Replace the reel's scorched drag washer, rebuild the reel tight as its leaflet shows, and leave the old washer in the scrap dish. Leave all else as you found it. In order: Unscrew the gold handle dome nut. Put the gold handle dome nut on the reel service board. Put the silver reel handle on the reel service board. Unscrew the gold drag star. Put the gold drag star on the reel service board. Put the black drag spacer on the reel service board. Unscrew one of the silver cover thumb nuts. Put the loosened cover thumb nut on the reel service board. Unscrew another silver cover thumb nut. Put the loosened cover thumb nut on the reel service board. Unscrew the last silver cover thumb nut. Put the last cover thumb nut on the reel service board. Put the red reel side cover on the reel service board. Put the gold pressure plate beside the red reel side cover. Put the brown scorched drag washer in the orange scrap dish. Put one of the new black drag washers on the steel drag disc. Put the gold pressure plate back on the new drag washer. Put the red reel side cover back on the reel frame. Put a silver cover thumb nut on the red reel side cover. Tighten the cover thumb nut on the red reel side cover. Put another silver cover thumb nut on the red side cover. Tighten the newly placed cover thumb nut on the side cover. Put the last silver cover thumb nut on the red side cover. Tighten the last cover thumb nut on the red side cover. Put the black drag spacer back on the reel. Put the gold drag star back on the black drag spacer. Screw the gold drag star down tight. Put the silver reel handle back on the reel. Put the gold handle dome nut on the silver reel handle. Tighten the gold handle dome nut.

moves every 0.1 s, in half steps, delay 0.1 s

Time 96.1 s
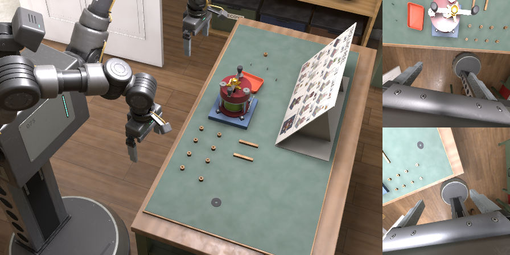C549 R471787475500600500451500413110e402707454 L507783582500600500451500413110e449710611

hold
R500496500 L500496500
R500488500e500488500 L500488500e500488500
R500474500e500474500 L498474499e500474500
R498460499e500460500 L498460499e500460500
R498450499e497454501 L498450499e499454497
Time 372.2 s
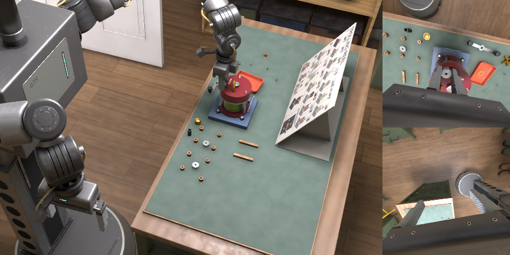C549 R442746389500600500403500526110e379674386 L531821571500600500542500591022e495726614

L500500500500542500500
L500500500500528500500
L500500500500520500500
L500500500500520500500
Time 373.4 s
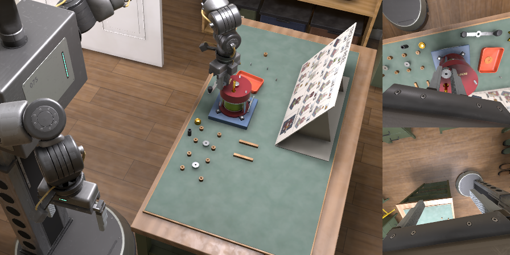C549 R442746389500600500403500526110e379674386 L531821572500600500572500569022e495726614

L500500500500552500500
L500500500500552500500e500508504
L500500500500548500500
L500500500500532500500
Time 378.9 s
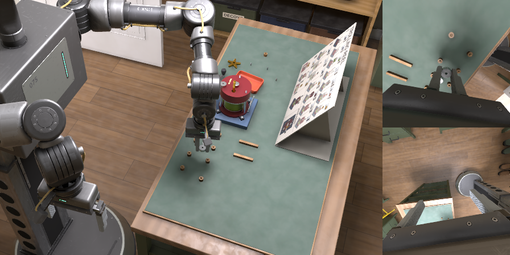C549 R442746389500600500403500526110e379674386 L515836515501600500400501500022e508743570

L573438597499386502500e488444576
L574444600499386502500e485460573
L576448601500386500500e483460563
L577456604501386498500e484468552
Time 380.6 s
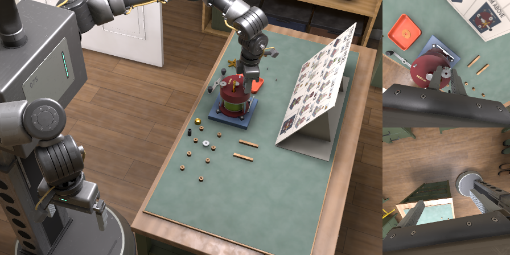C549 R442746389500600500403500526110e379674386 L551817564500600500511500401022e503730596

L498508499
L500508500
L500508500
L500510500
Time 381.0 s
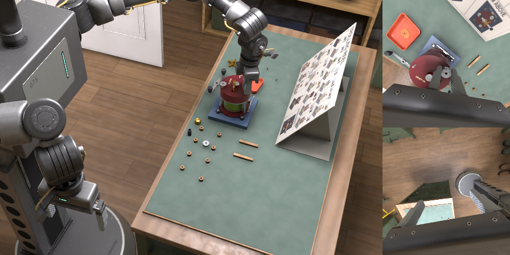C549 R442746389500600500403500526110e379674386 L551818564500600500511500401022e503731596

L500510500
hold
L500502500
hold
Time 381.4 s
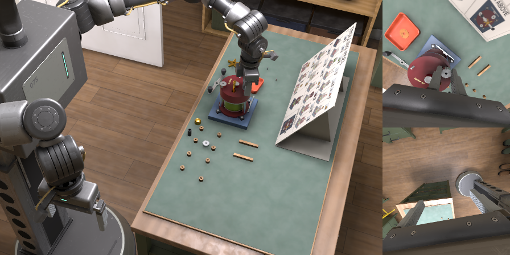C549 R442746389500600500403500526110e379674386 L551820564500600500511500401022e503732596

hold
hold
L500502500500546500500
L500502500500594500500e498480495
L500502500500620500500
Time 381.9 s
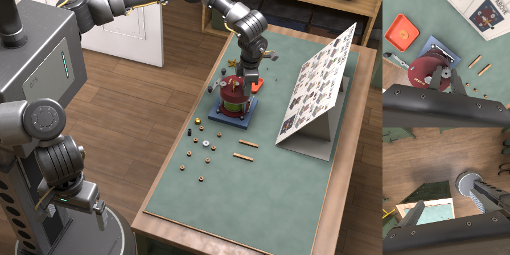C549 R442746389500600500403500526110e379674386 L551820564500600500492500400022e503730596

L499502502500622500500
L499502502500620500500e499496502
L499502502500620500500e500506504
L499502502500622500500
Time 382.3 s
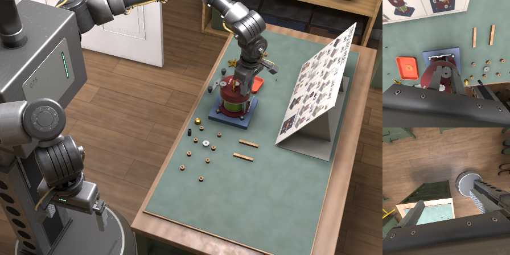C549 R442746389500600500403500526110e379674386 L551820564500600500428500431022e503728595

L499500502500622500500e501500498
L500500500500622500500
L500500500500622500500e500500500
L500500500500622500500e501502498
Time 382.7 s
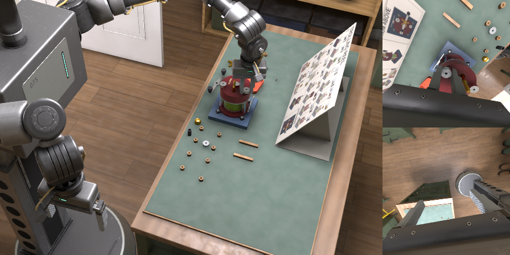C549 R442746389500600500403500526110e379674386 L551820564500600500400500508022e503728595

L500500500500622500500
L500500500500620500500e501502498
L500500500500622500500
L500500500500622500500e500508504
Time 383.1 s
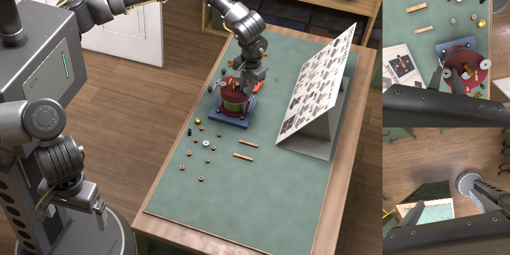C549 R442746389500600500403500526110e379674386 L551820564500600500439500579022e503727595

L500500500501622498500
L500500500500622500500e499500502
L500500500500622500500e500502500
L500500500501622498500
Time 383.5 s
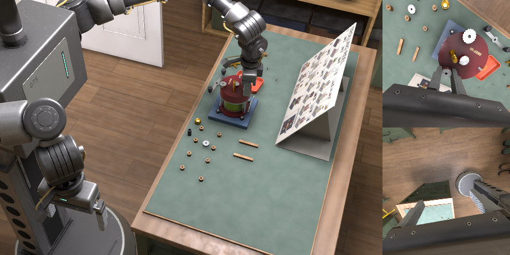C549 R442746389500600500403500526110e379674386 L551820564500600500518500598022e503728595

L500500500500622500500e499500502
L500500500500622500500
L500500500500620500500e499500502
L500500500500622500500e500502500
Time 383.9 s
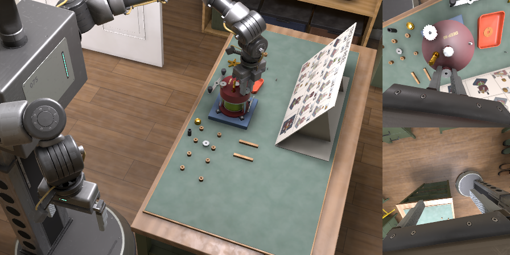C549 R442745389500600500403500526110e379674386 L551820564500600500585500552022e503728595

L500500500500622500500e499502502
L500500500500622500500
L500500500500616500510
L500500500500576500500
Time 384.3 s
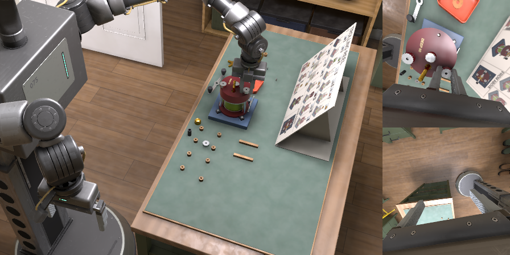C549 R442746389500600500403500526110e379674386 L551820564500600500596500472022e503727595

L500500500500532500500
hold
hold
hold
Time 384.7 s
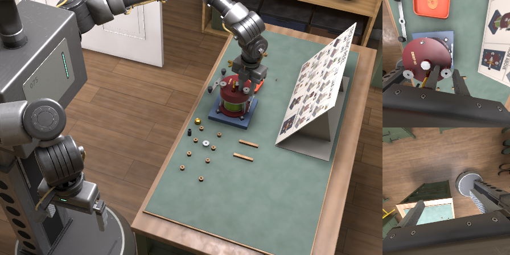C549 R442746389500600500403500526110e379674386 L551820564500600500581500441032e503726594

L500500500500450500500
L500500500500402500500
L499500502500376500500
L499500502500374500500
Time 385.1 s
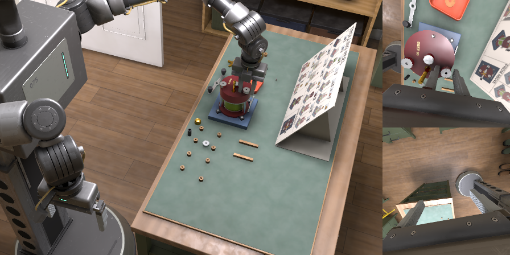C549 R442746389500600500403500526110e379674386 L551820564500600500598500479032e503727594

L500500500500374500500
L500500500500374500500
L500500500500374500500e501508503
L500500500500374500500
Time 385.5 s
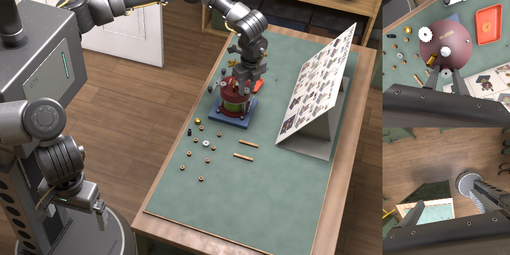C549 R442746389500600500403500526110e379674386 L552820564500600500572500570032e503732597

L498500499500374500500e500498500
L498500499500372500500e500500500
L500498500500374500500e500498500
L500498500500372500500e500500500
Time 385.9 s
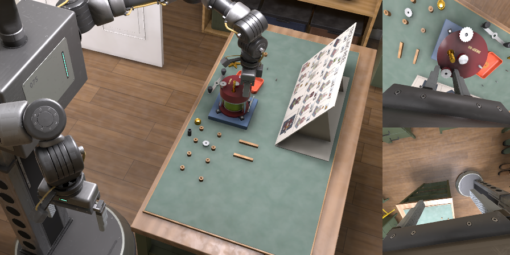C549 R442746389500600500403500526110e379674385 L551820564500600500493500600032e503732597

L499500502500374500500e499500502
L500500500500374500500e500500500
L500500500500374500500e500500500
L500500500500372500500e500500500
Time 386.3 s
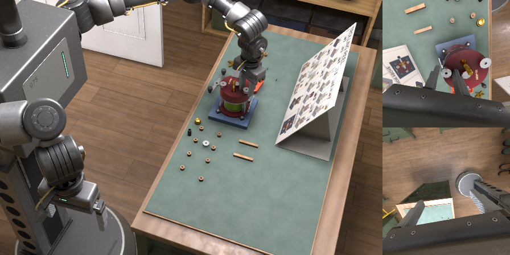C549 R442745389500600500403500526110e379674386 L552820564500600500426500567032e503732597

L498502499500374500500e499502502
L500500500500374500500e500494496
L500500500499374502500
L500498500500372500500e500500500
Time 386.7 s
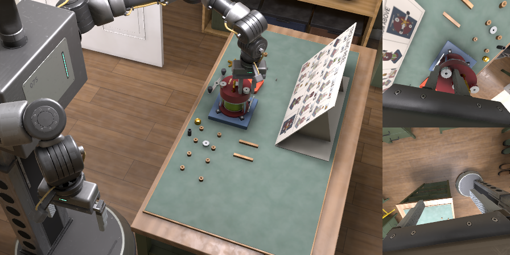C549 R442746389500600500403500526110e379674386 L551820564500600500403500476032e503732596

L500500500500372500500e500498500
L500500500500374500500e499496502
L498500499498374499500e500500500
L500498500500372500500e499500502
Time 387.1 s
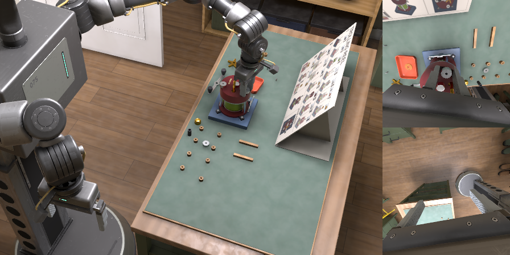C549 R442746389500600500403500526110e379674386 L551820564500600500456500410032e503732596

L500500500500374500500
L500498500500382500481e501512503
L497502501500420500500
hold
